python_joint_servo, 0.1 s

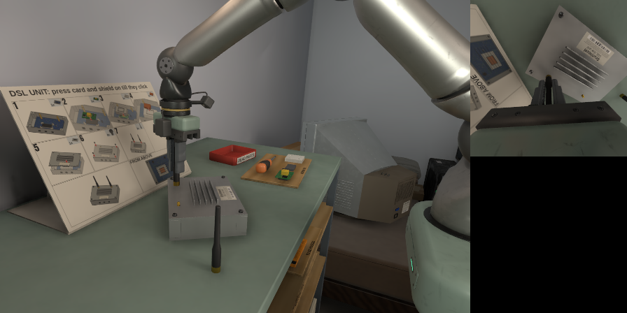R joints -11 41 -5 83 4 56 112, 634 75 93, 0 0 -100, -96 30 0, 14. Torso joints 476. Base. Camera 228 651 322, 39 -88 -28, -91 -42 4
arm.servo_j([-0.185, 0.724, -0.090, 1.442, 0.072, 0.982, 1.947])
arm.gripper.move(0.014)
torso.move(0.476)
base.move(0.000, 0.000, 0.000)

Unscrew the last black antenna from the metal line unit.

arm.servo_j([-0.190, 0.724, -0.098, 1.442, 0.078, 0.981, 1.981])
arm.gripper.move(0.000)
